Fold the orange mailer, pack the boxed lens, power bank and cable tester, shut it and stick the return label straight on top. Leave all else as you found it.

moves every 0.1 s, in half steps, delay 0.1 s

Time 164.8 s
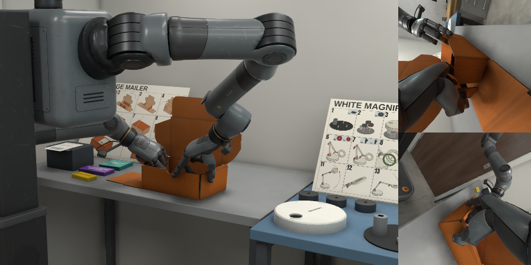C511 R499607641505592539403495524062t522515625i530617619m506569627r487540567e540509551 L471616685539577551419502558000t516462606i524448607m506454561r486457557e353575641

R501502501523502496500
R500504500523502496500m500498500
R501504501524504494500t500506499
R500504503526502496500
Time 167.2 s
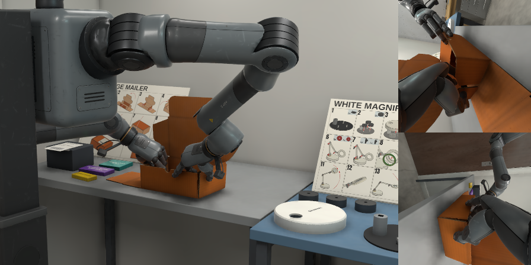C511 R499606641516570569404494528056t521519625i530618618m506567627r487540567e539511541 L470615686538578550419502558000t516462607i524447609m506455562r486457557e353575642

L504500502t502494498
Rm500498500 L501500501i500505497
Rt499504500m500497500
Rt499505499
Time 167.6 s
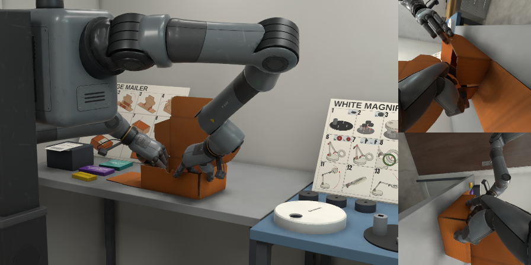C511 R499606640516570569404494528055t521521625i530618618m506567628r487540567e539511541 L471615686538578550419502558000t516462607i524447608m506455563r486457557e353575642

Rm500497499
Rm500497499
hold
hold
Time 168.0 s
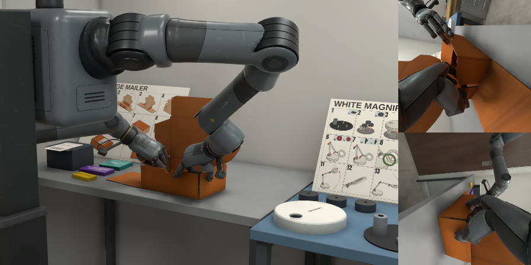C511 R499606640516570569404494528053t520523625i530618618m506566628r487540567e539511541 L471615686538578550419502558000t516462607i524447608m506455563r486457557e353575642

R503502500
hold
hold
hold
